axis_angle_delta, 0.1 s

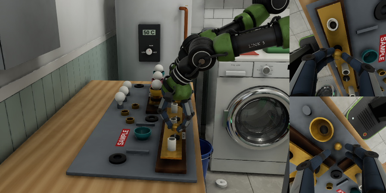R 381 -161 63, 0 0 -100, -79 62 0, 36, tips 0 -27 145, 12 26 147, -12 26 146. L 387 164 97, 1 0 -100, 94 -35 1, 15, tips 0 17 145, 12 -16 146, -12 -15 146. Base. Camera 373 971 470, 12 -94 -33, -99 -13 -1

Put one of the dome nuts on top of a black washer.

right gripper: 3.6; thumb: 0.0 0.0 0.0; index: 0.0 0.0 0.0; middle: 0.0 0.0 0.0
left position: 0.0 0.0 -0.5; rotation: 0.15 0.17 -0.97 0.2; gripper: 0.1; thumb: 0.0 -0.9 -0.3; index: 0.0 0.9 -0.4; middle: 0.0 0.7 -0.2
base: 0.0 0.0 0.0
